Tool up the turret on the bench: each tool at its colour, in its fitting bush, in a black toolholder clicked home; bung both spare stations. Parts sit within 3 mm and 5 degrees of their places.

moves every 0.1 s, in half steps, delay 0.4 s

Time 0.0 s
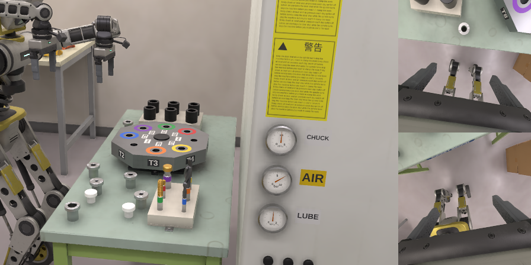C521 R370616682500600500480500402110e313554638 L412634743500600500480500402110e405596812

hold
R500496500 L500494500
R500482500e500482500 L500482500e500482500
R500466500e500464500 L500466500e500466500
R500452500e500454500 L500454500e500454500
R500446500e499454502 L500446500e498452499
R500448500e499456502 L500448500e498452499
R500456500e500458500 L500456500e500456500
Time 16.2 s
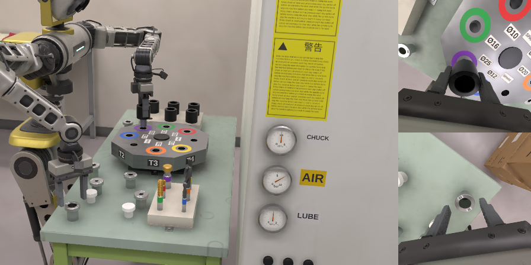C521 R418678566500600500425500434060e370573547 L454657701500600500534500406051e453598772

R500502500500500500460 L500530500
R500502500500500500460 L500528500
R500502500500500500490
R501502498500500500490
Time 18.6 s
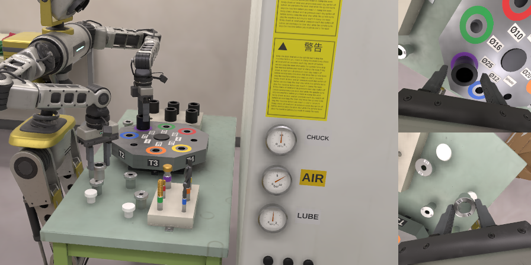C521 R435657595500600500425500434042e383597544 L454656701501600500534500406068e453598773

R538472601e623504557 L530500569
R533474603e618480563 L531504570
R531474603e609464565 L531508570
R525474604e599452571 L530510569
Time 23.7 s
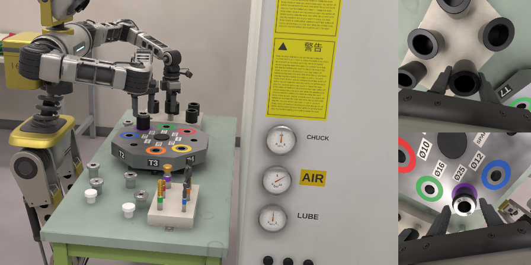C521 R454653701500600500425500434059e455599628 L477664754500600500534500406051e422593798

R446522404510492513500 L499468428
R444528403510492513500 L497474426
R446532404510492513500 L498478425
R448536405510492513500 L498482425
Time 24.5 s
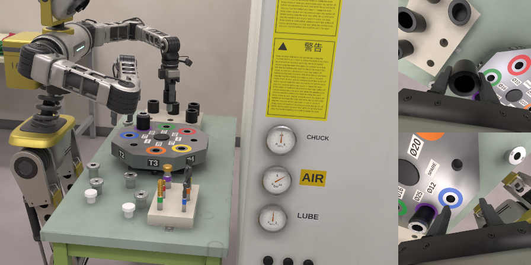C521 R435656666488599511430500428059e446608585 L477649730500600500534500406051e438592789

R458548424505496507500 L497508452
R467544438 L499506466
R478530460 L499504482
R489516479 L500500490
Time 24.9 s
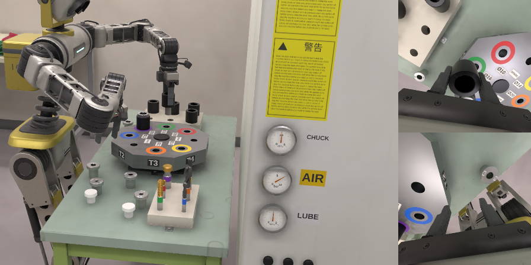C521 R425665647480596518434500425059e426611563 L476649714500600500534500406051e449592779

hold
R500502497
hold
hold
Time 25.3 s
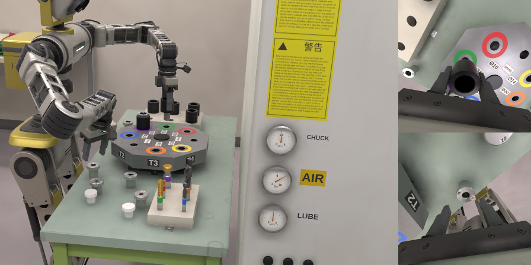C521 R418673636478596519435500424059e415610555 L476651708500600500534500406051e452592775

R500506500 L499512502
R500514503502500501500 L497530500
R500522503 L497534500
R499526502 L498530499
R500522500 L500530500
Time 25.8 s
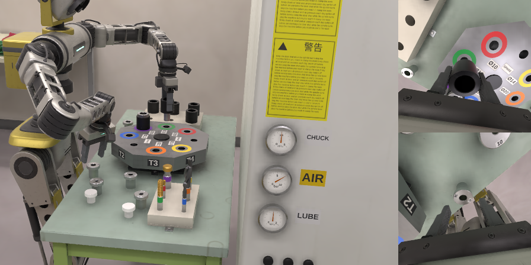C521 R418674635478596519435500424059e414611555 L476651707500600500534500406051e452593775

R500516500 L500534500
R500510500 L500536500
R498506499500500500460 L498534499
R500504500500500500460 L498530499
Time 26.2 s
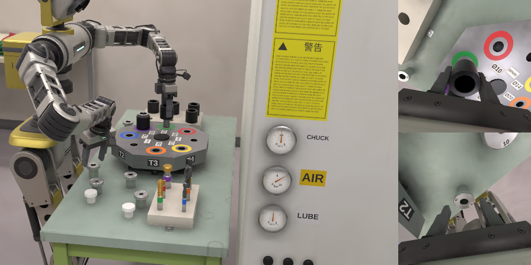C521 R418678635477595520435500424059e414613556 L476659707500600500534500406051e452596775

R500502500500500500460 L498528499
R500502500500500500490
R502502501500500500490
R502502501500500500490 L497514500
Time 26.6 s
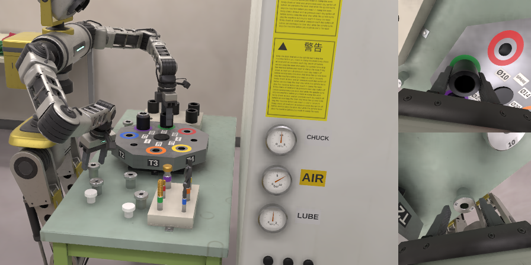C521 R418680635477595519435500424044e414613556 L476666708501600500534500406051e452599774

L497504500
L497494500
L497488500
L500486500
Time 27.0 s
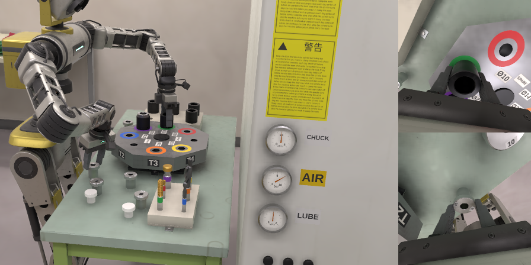C521 R418680635478596519435500424043e414613556 L476667707501600500534500406051e452600774

hold
hold
hold
L500498500
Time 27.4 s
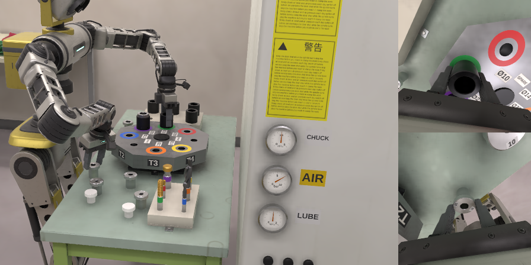C521 R418680635477595519435500424043e414614556 L476666708500600500534500406051e452599775

L500504500500500500516
hold
hold
hold
L500500500
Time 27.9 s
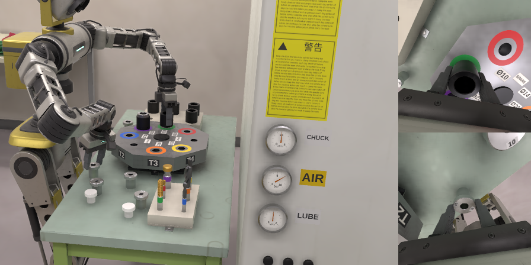C521 R418680635477595519435500424043e414613556 L476666708500600500534500406051e452599775

hold
L500496500
L500476500
L500456500
L500446500
L500448500500500500464
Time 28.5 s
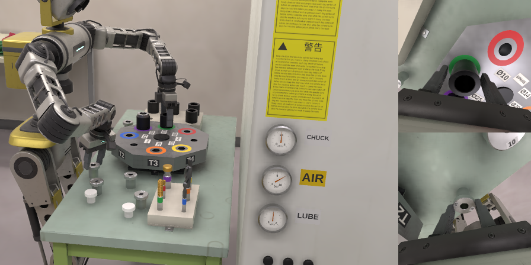C521 R418680635477595519435500424043e414613556 L476666708500600500534500406067e452599774

L500464500
L500486500
hold
L500504500
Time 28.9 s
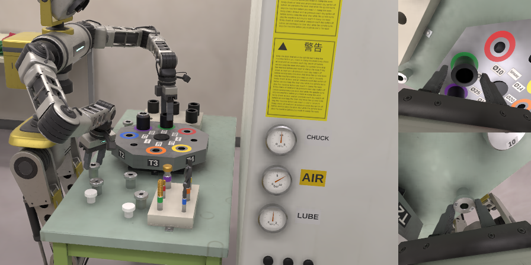C521 R418680635477595519435500424043e414613556 L476656707500600500534500406067e452595775

L500512500
L500518500
L500522500
L500524500
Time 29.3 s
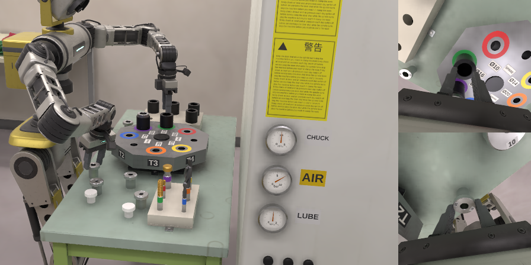C521 R418680635477595519435500424043e414613556 L476653707500600500534500406031e452594775

L500528500
L500540500
L500542500
L502538501
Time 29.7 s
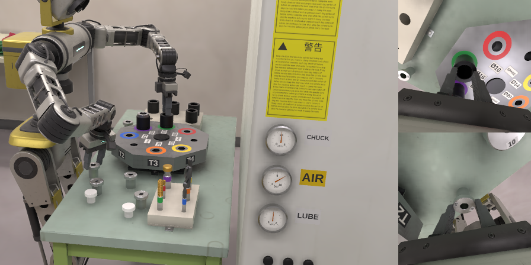C521 R418680635477595519435500424043e414613556 L476657707500600500534500406031e452596775

L499526502
L499510502
R503502500 L499500502
L500490500500500500536
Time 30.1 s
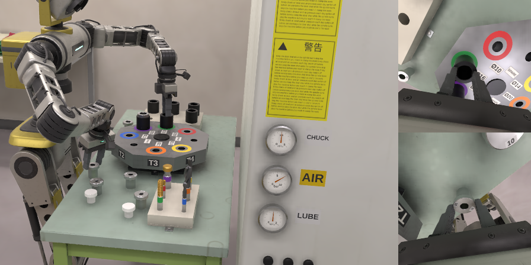C521 R418680635478596519435500424043e414613556 L476657707501600500534500406032e452596775

L500486500
L500488500
hold
hold
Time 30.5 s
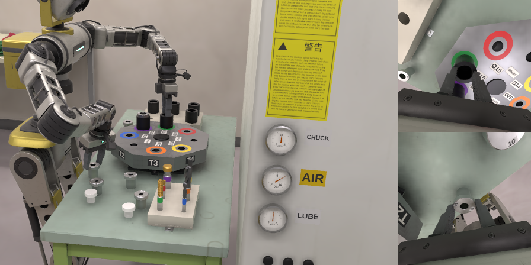C521 R418680635477595519435500424043e414614556 L476657708500600500534500406031e452596775

L501504498
L500510500
L500518500
L500526500
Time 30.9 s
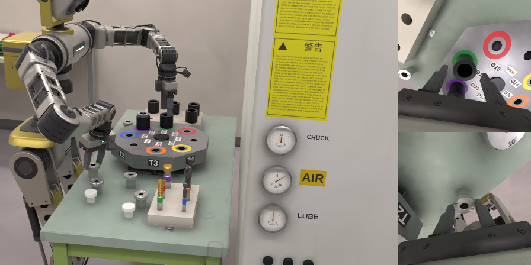C521 R418680635477595519435500424043e414613556 L475655708500600500534500406068e452595775

L500530500
L500530500
L500520500
hold
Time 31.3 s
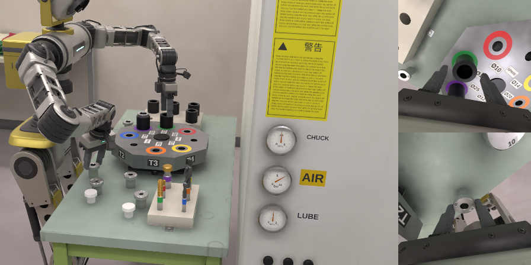C521 R418680635477595519435500424043e414613556 L476658708500600500534500406068e452597775

hold
L498500499500500500460
L500500500500500500460
L500500500500500500460
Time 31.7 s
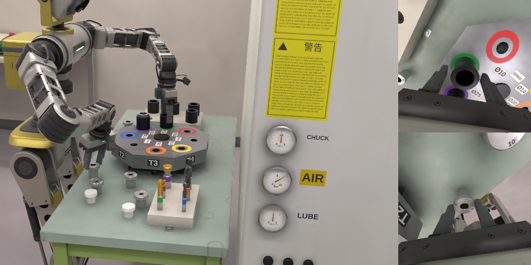C521 R418680635477595519435500424043e414613556 L476662708500600500534500406068e451599775

L500500500500500500490
L500500500500500500490
L500500500500500500490
L500498500
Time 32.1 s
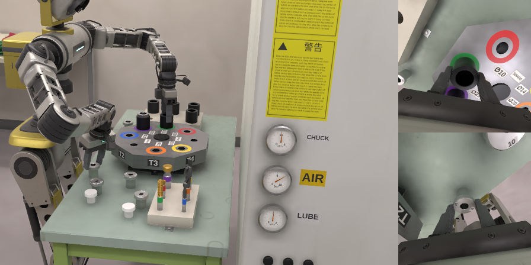C521 R418680635477595519435500424043e414613556 L475662707500600500534500406051e451599775

L500492500
L500486500
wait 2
R500482500 L500492500500500500517
R503458502 L500496500
R512426514
R523406529 L500500500
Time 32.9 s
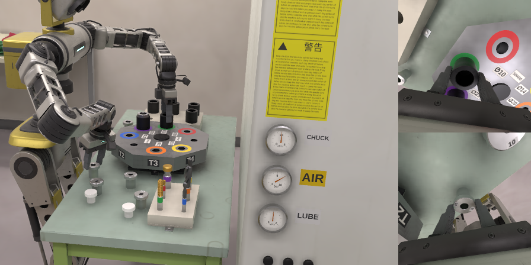C521 R418680635477595519435500424043e414613556 L475662707500600500534500406051e451599775

R535404546e570470537 L500490500
R544416557e582472554 L502476501
R554428568e585476567 L502462507
R557438576e581476574 L506456515
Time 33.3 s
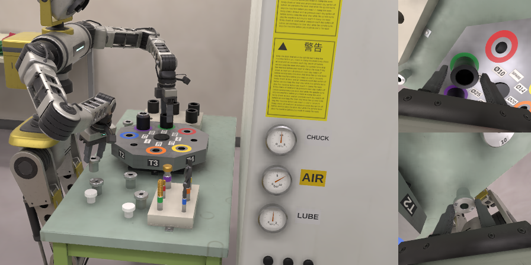C521 R420669637478596519435500424043e419609557 L475661707500600500534500406068e451598775

R561446581 L518466535
R564454581 L531484558
R565460582 L540498572e468490534
R566466585 L542504576e468488534
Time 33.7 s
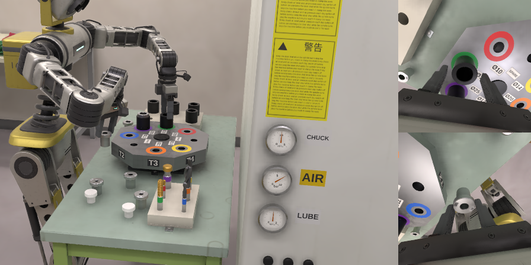C521 R430652650477596519435500424043e437604570 L476655708500600500534500406068e451595776

R567472586 L542510576
R569478587 L542514576
R570482589 L540516575
R569490587 L537520575
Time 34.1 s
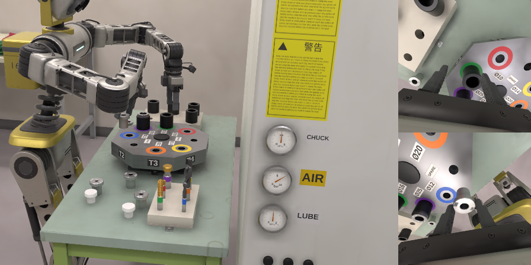C521 R443642668477595519435500424043e449599588 L483652721500600500534500406068e445592783

R569496587 L539522574
R569500587 L538524568
R562508577 L529524554
R550512562 L519518538
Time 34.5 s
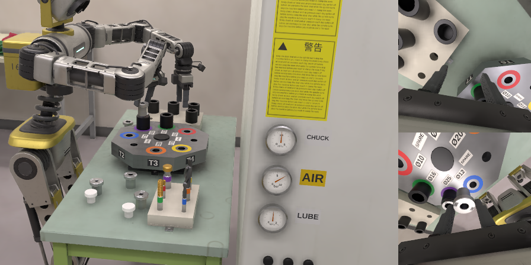C521 R460638689477595519435499424043e455597609 L493656739500600500534500406068e440593787

R535510540 L511512521
R520506520 L507508511
hold
R503500500
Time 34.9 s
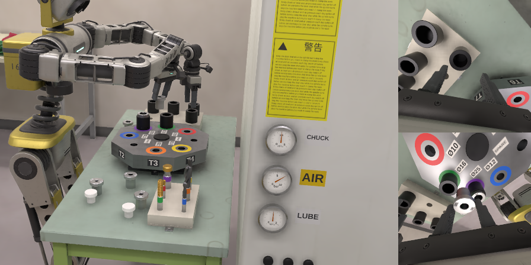C521 R471639704477595519435499424043e455595629 L499660750500600500534500406068e438595788

hold
hold
R501516498 L498514499
R501532498 L498530499
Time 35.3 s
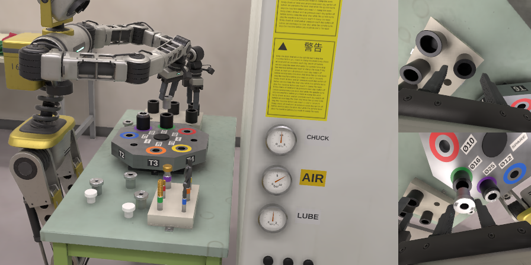C521 R475640708477595519435500424043e455594633 L500662752500600500534500406068e439595788

R500538500 L498548499
R500534500 L500556500
R500536500 L500548500
R500538500 L500532500
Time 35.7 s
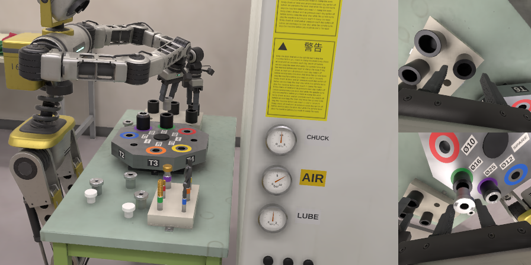C521 R475644708478596519435500424043e455596633 L500665752500600500534500406068e439596788

R500536500 L500518500
R498530499 L500508500
R500516500
hold
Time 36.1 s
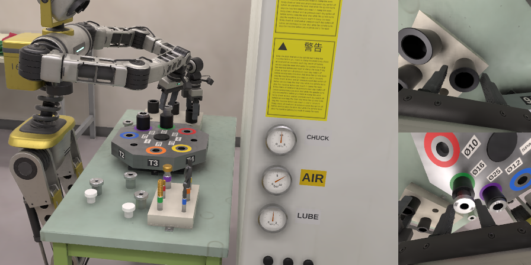C521 R475652708478595519435500424043e454600633 L500675752500600500534500406068e440600787

hold
L500502500500500500460
L500502500500500500460
L500502500500500500460
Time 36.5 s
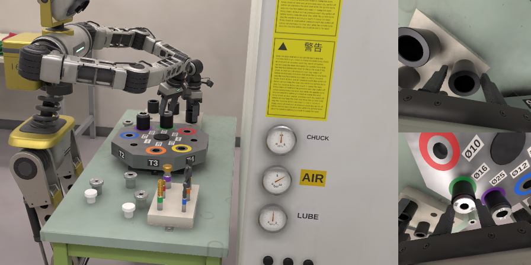C521 R475656708477595519435500424043e454602634 L500675752500600500534500406068e440600786

L500502500500500500490
L500502500500500500490
L500502500500500500490
hold
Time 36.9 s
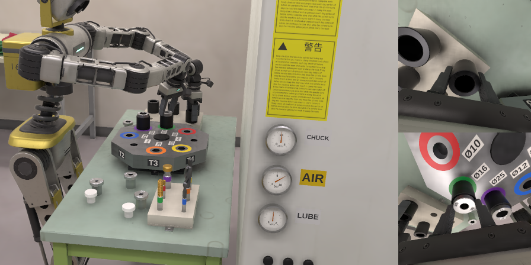C521 R475656708477595519435500424043e454602634 L500676752500600500534500406051e440600786

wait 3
R500504500500500500517 L500484500
R500502500 L500466500
L503438500
R498494499 L502420497e494468508
R498478499 L501414483e500468503
R498464493 L497424465e508472496
R492460468498500499500 L496440438
R486464438497500498500 L494452417
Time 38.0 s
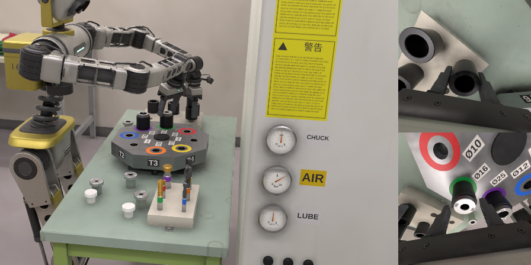C521 R475656708477595519435500424060e454602634 L500668752500600500534500406051e439596788

R478480411495500496500 L493462403
R472496399495500493500 L492468400
R471508395493500492500 L491474401
R473512395491500493500 L491478401
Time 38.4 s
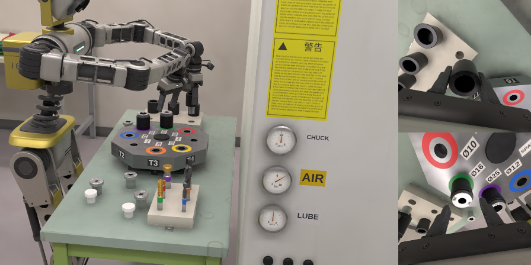C521 R474649704478596519435500424060e455598626 L499654743500600500534500406051e443592785

R473518395491500493500 L492482400
R473520395492500491500 L492484397
R473524395492500491500 L491488399
R474526398490500490500 L491490399
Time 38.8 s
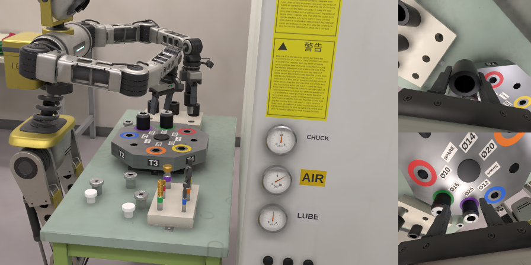C521 R468648683483597515435501424060e454598604 L497648722500600501534501406051e452591775

R474528398489500491500 L492492400e535492423
R474532398491500493500 L492494400e530494420
R474534401493500492500 L491500399e526502416
R474538403493498492500 L491504399e521502412
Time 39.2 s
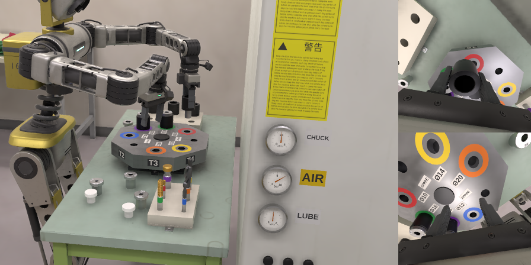C521 R463653660490599509435501424060e447599584 L495646700500600501534501406051e461591760

R476544405494498495500 L492508400e515502410
R477548410495500496500 L493510403e508508412
R479550427 L492512417e504508421
R485548448498500499500 L494510437e499508440
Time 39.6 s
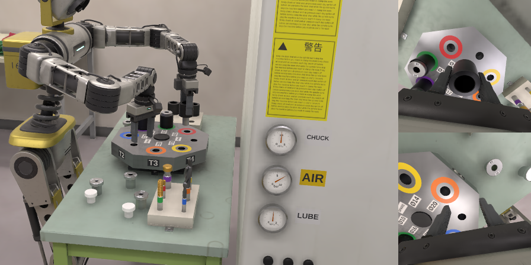C521 R457660639497600503435500424060e434599567 L494646678500600501534501406051e467591742

R494536472 L497506462e497504465
R497520490 L498504480e498502483
R498508499 Le501496493
hold
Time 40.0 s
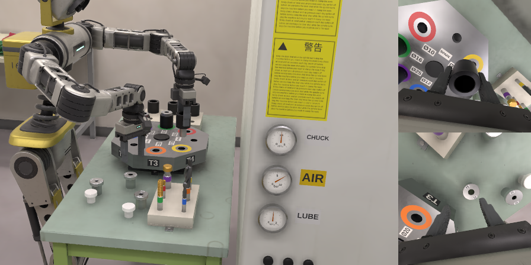C521 R453670621499600501435500424060e422601557 L492649659500600501534501406051e468593725

hold
hold
R500506500 L499514502
R500514503 L499530502
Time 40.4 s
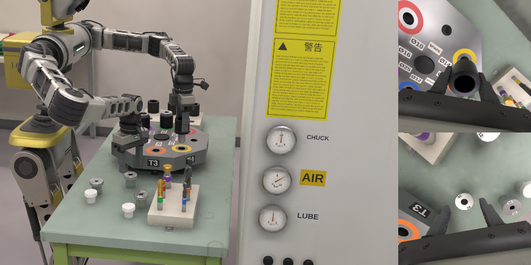C521 R452674619500600500435500424060e420602556 L492650655500600500534500406051e468593722

R499524502 L500536500499500502500
R499528502498500499500 L501530498
R500524500 L499534502
R500516500 L500538500
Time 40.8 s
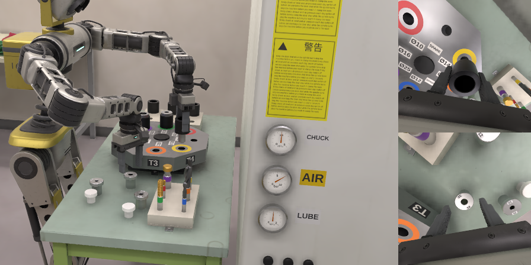C521 R452675619500600500435500424060e421603556 L492653655500600500534500406051e467595723

R500508500 L500538500
R499504502500500500460 L498534499
R500502500500500500460 L497530500
R500502500500500500460 L497532500
